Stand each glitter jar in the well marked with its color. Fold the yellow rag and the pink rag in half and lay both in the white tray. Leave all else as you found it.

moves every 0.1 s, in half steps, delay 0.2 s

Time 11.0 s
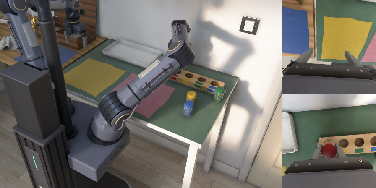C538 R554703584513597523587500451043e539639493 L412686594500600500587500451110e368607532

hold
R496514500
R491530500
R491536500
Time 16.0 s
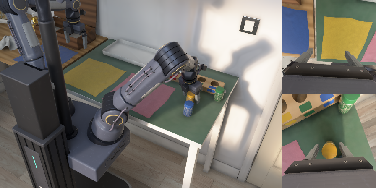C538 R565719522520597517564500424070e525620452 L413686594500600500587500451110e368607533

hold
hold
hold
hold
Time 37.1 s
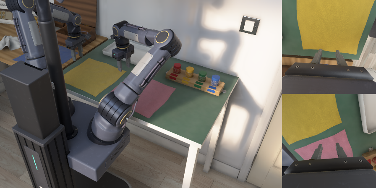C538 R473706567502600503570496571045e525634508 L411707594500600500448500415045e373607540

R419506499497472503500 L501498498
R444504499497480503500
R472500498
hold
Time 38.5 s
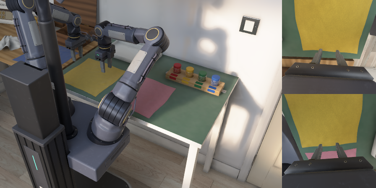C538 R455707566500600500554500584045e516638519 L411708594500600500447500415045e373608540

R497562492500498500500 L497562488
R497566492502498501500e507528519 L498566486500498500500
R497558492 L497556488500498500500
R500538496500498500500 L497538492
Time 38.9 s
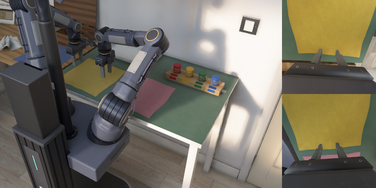C538 R455719565500600500552500585045e517642522 L411719592500600499448499415045e376609545

R499528497 L498528495
R499522497500500500460 L500522496500500500460
R501514498502500501460 L501514498500500500460
R503506497500500500460 L500508500500500500490
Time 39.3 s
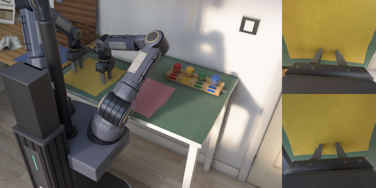C538 R454726565500600500552500586045e517645524 L411726591500600499448499415045e379610548

L498506499500500500490
R504506500501500498490 L498506499500500500490
R503506499503500499490 L499506497500500500490
R503506499501500498494 L499506497500500500490
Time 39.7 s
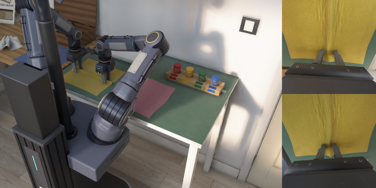C538 R454726565500600500552500586012e517645524 L411726592500600500448500415035e379610548

R502506496500500500494 L499506497500500500490
R500506496500500500490 L499506497500500500490
R499506493500500500490 L499506497500500500490
R503506499501500498490 L499506497499500502490
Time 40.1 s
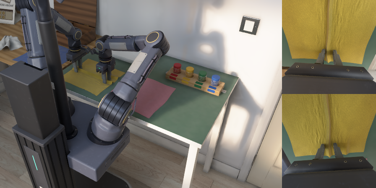C538 R454726565499600500552500586019e517645524 L411726592500600500448500415026e379610548

R504506502501500498495 L499506497499500502490
L499506497500500500490
L497506497498500499492
L497506497498500499494
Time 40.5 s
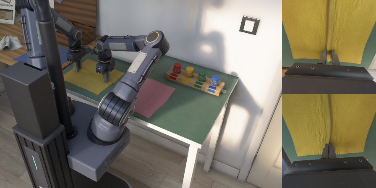C538 R454726565500600500552500586002e517645524 L411726592500600500448500415011e379610548

hold
hold
hold
R503482499 L496482494
R503454499 L496456494
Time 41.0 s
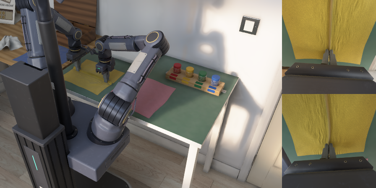C538 R454726565500600500552500586002e517644524 L411726592501600500448500415003e379610548

R502422496e501472478 L499424497
R500406496e500470476 L501406498
R502402496e495468476 L501400498
R501400498e491466476 L500400500
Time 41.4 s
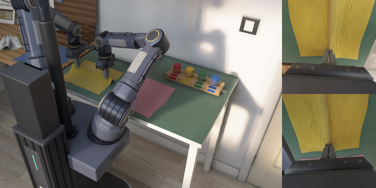C538 R455715565500600501552499586002e517639520 L410715591500600500448500415003e373608540

R503398499e488466477 L500398500
R507404503501500498500e488470479 L505404504502500501500
R526412520507500494500e489474480 L523412521508498497500
R545428540513500491500e495482482 L543428541514498493500
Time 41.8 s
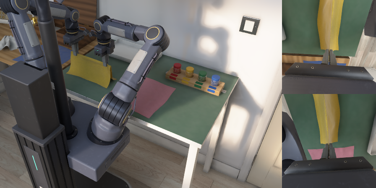C538 R455695565500600501551499586002e515632515 L411694592500600500448500415003e367607533

R566456563521500488500e503490488 L564456562521500488500
R578482575524500485500e510500492 L575482576524500485500
R587494583527500484500e513504495 L586494583527500484500
R587498583528500482500e512508497 L586498583527498484500
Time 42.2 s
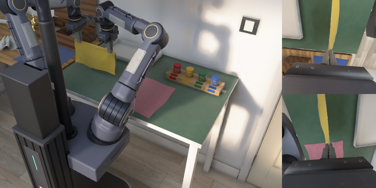C538 R465682575506599511551487585002e516630512 L421682602507599511449513415003e371607536

R587498583528498482500e513510499 L584498582529498485500
R587498585528498482500e514512502 L583500584529498485500
R587498585529500485500e513514506 L583500584529500485500
R584500586529500485500e511518509 L581500587527500484500
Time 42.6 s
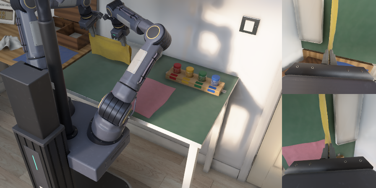C538 R483681593517594529547466581002e518632512 L438681619517594529452534419003e380608544

R580502589527500484500e508524517 L578502590527500484500
R575504591524498485500e504528526 L573504592526498486500
R571508596524498487500e500534533 L569508595524498487500
R566510596524500487500e495540540 L564512597521500488500
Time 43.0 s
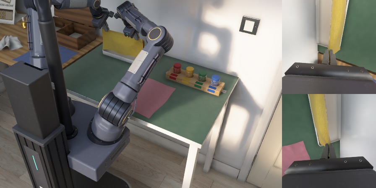C538 R499682611527585546543447573002e519636515 L455681637527585545457553426003e391612553

R558514594521500488500e488544545 L557514596521500488500
R554518590518500489500e483548547 L551518591520500489500
R539530568514500493500e489544539 L538530567514500493500
R524544539509500495500 L521546540509500495500
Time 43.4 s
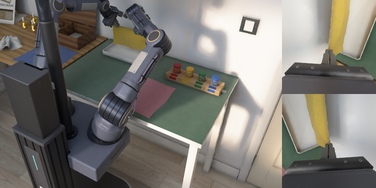C538 R513684631533575557537434565002e517645524 L468684657533575557463566435003e403621564

R506554507506500496500 L503554508
R490560482 L489562482
R479562464 L479560464
R474560455 L474558455
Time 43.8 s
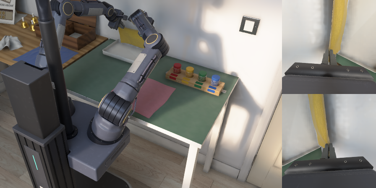C538 R517694638536571561535429561002e519649526 L472693664536571560464570438003e406625568

R471558452e520502485 L471558452
R472558450 L471558452
R472558450 L471558452
R473554453 L473554453
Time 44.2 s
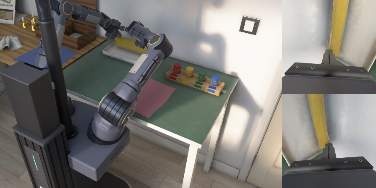C538 R511706629536570562535429561002e522648522 L466706655536571561465570438003e407622564

R474550455 L474550455
R478540461 L476542461
R480530467 L480530467
R485522471e508506497 L483520470
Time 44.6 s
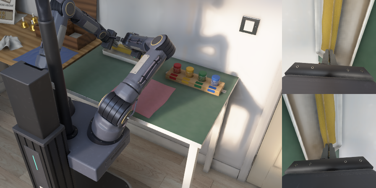C538 R506717620536570561535429561002e524648521 L461717646536571561465570438003e411621561

R490510482 L490510482
hold
R499498497
hold
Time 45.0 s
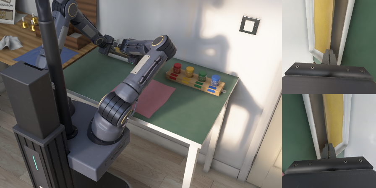C538 R504721615536570561535429561002e524648521 L458721641536571561465570438003e413620559

R501498498500500500513 L499498497502500501513
hold
hold
hold
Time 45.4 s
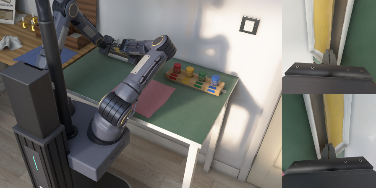C538 R504721615536571561535429561002e524648521 L459721641535571561464571439003e414620559

hold
hold
R497496497 L499496497
R491482487 L492482488
R486464474500498500530 L487466475500500500530
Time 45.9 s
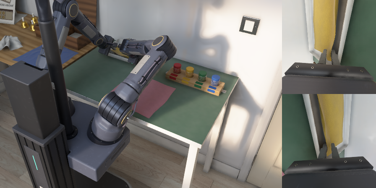C538 R504721615536571561535429561015e524648521 L458721641535571561464571439016e414620559

R484454462499498502500 L485454460497500501500
R489454451497500503500 L490454449495500502500
R504468432489502506500 L503466431489500506500
R518480412482502510500e529468436 L517480413482500511500
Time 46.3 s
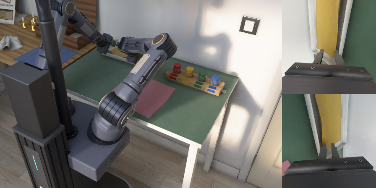C538 R501714610535571561535430562028e525641515 L456714636535572560464570438045e408614552

R528490399476502513500 L530490399476502513500
R531494393474500514500 L533494394476502515500e502484457
R532496390473500516500 L533494392474502514500e506486459
R532496391473502516500 L533496392474502514500e506490468
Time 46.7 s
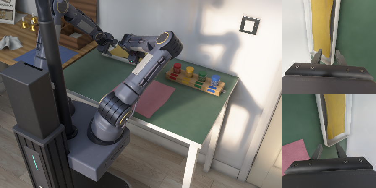C538 R505710592530581551541441570045e531634500 L460710618530581550459558430046e406609542

R532496390473502516500 L533496392473502516500e504494476
R533496388474502514500 L532494391473500516500
R533496388474502514500 L532492391475500517500
R530494391473502516500e500484417 L531494393476502515500
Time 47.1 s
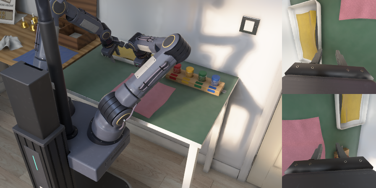C538 R511710569520592535547460578045e534629481 L467710596520592534453539421046e408608535

R530494391473500516500e497486420 L533494392474502514500
R532494390473500516500e489484423 L532494391474502514500
R531494393474502514500e481482430 L529492397476502515500
R528494399474502514500 L527494402476502513500
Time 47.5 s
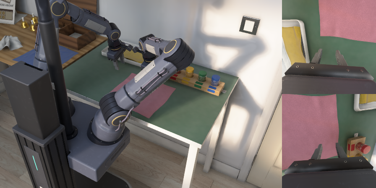C538 R518708547510598518551480584045e532624464 L474708574510598517449519416046e411608532

R521494420480502511500 L521494424480500511500
R513494447488500508500 L514496449486500507500
R506496472492500503500 L505496474
R500498489 L500498491497500501500
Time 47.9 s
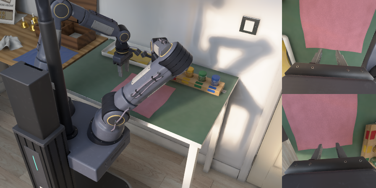C538 R523707529501600503553497585045e527621454 L479707556501600502447502415046e416609530

hold
hold
hold
hold
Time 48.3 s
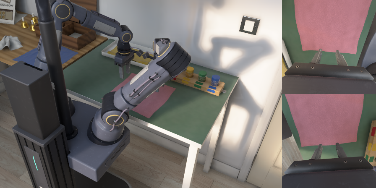C538 R524707527500600500553500585045e527621453 L480707554500600500447500415046e417609530

L496498500
R496498500
hold
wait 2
R496520498 L495522498
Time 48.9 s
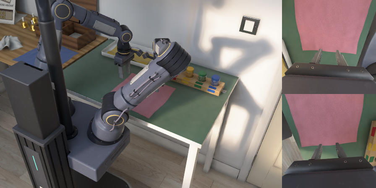C538 R524707527500600500553500585045e527621453 L480707554500600500447500415046e416609530

R495542498 L494544495
R493562497 L493562492
R491566496502498501500 L495566491500498500500
R491554496 L495556491
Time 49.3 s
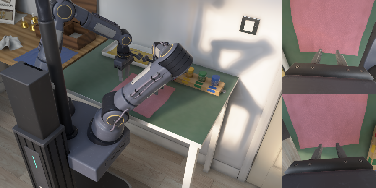C538 R523715526500600500553500585045e531624456 L479715553500600500447500415046e419610531

R495538496e524522511 L495538496
R498526499e520520509 L496526498
R498524499500500500460 L496524498500500500460
R498514499500500500460 L496514500500500500460
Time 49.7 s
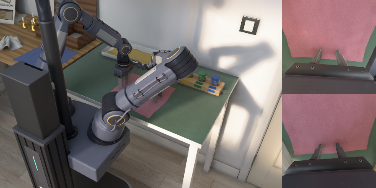C538 R522725526500600500552500585045e536628458 L479724552500600500448499415046e424613532

R499504497500500500460 L496504500500500500460
R501502498500500500490 L496504500500500500490
R502502501501500498490 L496504500500500500490
R500502500501500498493 L496504500500500500494
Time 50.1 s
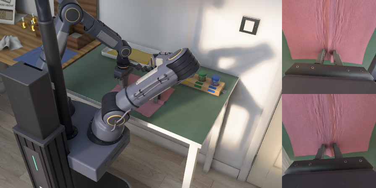C538 R522726525499600500552500585014e537629459 L479726552500600500448500415013e425613533

R499502497501500498495
L496504500499500502490
L496504498499500502490
L496504498500500500493
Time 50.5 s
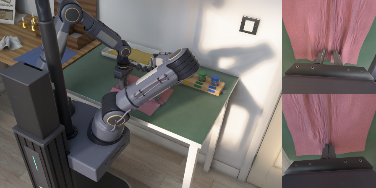C538 R523726526500600501552499586002e537629459 L479726553500600500448500414014e425613533

L496504500500500500492
L496504500500502500491
L496504500499502502491
L496504500500500500491
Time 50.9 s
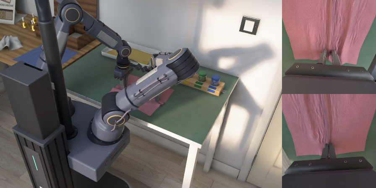C538 R523726526500600501552499585002e537629459 L479726552500600500448500415018e425613533

L496504500500500500495
hold
hold
R498500499 L495500498
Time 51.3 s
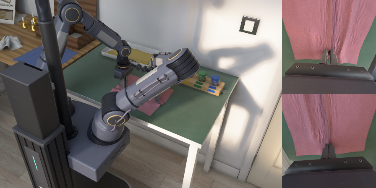C538 R523726526500600501552499585002e537629459 L479726553501600500448500415004e425613533

R498496499 L495498498
hold
hold
R499498497
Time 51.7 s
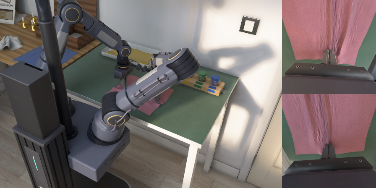C538 R523726526500600500552499585002e536629459 L479726552500600500448500415003e425613533

R499496497 L497496501
R498482499 L497482501
R498464499 L496464500
R499448497 L496448500e476486485
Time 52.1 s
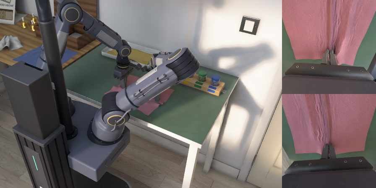C538 R523724526500600501552500585002e536628458 L479724552500600499448500415003e424613533

R499440497 L496442498
R499448497 L498448499
R498464499 L497462501
R498480499 L497480501
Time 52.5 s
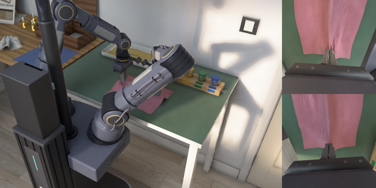C538 R523714525500600501552499585002e529623454 L479714552501600500448500415003e418610530

hold
R498498499
hold
hold
R498474499 L497474501
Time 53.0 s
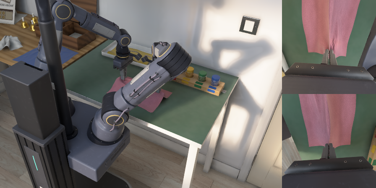C538 R523711526500600501552499585002e528621454 L479711552500600500448500415003e417609530

R498448499e477484487 L497448501
R499420497 L496420500
R498408499 L496410500
R495402511 L493404510502500501500
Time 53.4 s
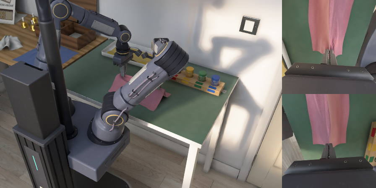C538 R523702526500600501552499585002e523618451 L479702553501600500448500415003e413607529

R490408526503500497500 L488410527505498498500
R484432559510500493500 L480434559511498494500
R476456588516498490500 L472458586517498492500
R470478609518498489500 L467480608519498491500
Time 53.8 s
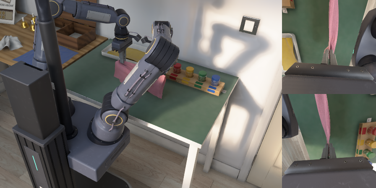C538 R521684531502600504552496585002e518615452 L477684558503600503448504414003e405605529

R470492614521498488500e552534585 L466492610520498489500
R469496618524498487500 L464496613521496488500
R468496615521498488500 L465498611521496488500e482500511
R467496617521496488500 L463498611523496488500
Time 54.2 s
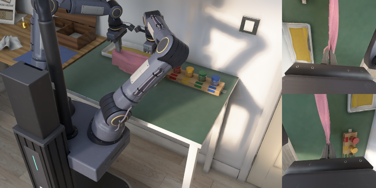C538 R516681554510598517549480585002e528621468 L471682580510598516451519415003e399605533

R469498618521496488500 L465498611523498488500
R470498616524498487500 L465496611522498490500
R470496616524498487500e487526591 L465494611521496488500
R471496618523498488500 L467496612523496488500
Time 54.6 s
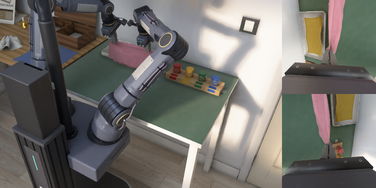C538 R509681578517594531545465582002e529626488 L464681603517594531454535418003e396606536

R475498618523498488500 L473498613523498488500
R485500621524498487500 L483500615523498488500
R498502616524498487500 L495500612523498488500
R516506615523498488500e477542571 L513504613523498488500
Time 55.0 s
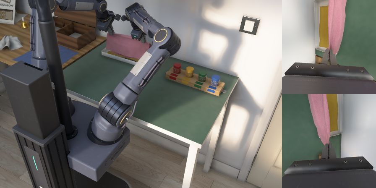C538 R504681603524586545541449576002e524631505 L458681627524586544459551424003e396608543

R530508614523498488500e480548568 L529508612522498490500
R544512607520500489500e484550561 L542512607520498489500
R549514601520500489500e482550555 L550514599520500489500
R543528579515500491500 L543526579515500491500
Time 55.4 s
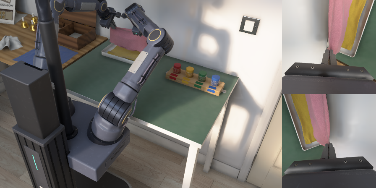C538 R509682626529577557536436568002e519640519 L463683650529577557464564432003e404614554

R532540552512500492500 L530538551511500494500
R514552517 L512550517
R499560488 L497560488
R487564466 L485562465
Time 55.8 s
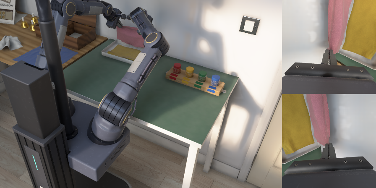C538 R515690638532571563533429563002e517647525 L469690662533571562467570437003e411621562

R479560455e525500483 L479560453
R475560449 L475558449
R473560448 L475558449
R475560449 L474558451
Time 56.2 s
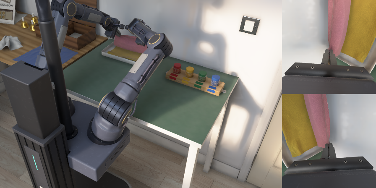C538 R511703630533570563533429562002e522647522 L465703654533571563467571437003e412620560

R475558449 L474558451
R477550454 L475550454
R480540458500500500500 L480540458
R483528464 L482530463
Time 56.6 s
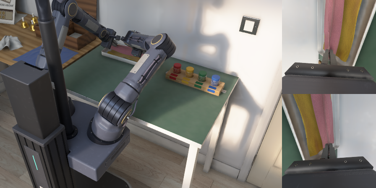C538 R506715620533571563533429563002e524645520 L460715644533571563467571437003e414619557

R485520469e507504494 L484520468
R491510481 L489510482
hold
hold
